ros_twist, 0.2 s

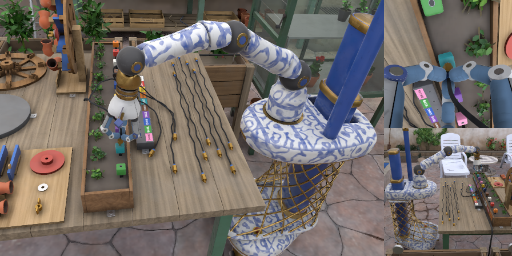R 691 169 144, 15 3 -99, 71 -70 9, 6, tips 0 -11 132, 10 5 131, -10 6 132. Base. Camera 703 930 805, -22 -74 -63, -97 22 9

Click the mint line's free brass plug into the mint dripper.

twist: {linear: {x: 0.000, y: 0.002, z: -0.011}, angular: {x: 0.00, y: 0.00, z: 0.00}}
gripper: {position: 0.000}
thumb: {thumb_x: 0.000, thumb_y: 0.000, thumb_z: 0.000}
index: {index_x: 0.000, index_y: 0.000, index_z: 0.000}
middle: {middle_x: 0.000, middle_y: 0.000, middle_z: 0.000}
cmd_vel: {linear: {x: 0.000, y: 0.000}, angular: {z: 0.00}}
